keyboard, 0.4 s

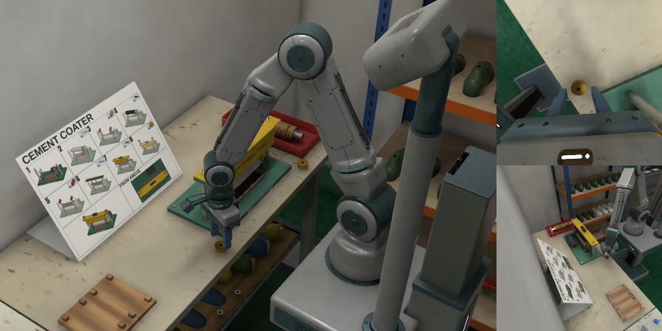R -63 1165 1177, 0 100 0, -56 0 83, 46. Base. Camera 1208, 0 62 78, 100 -1 0

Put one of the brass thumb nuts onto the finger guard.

> f24 s1
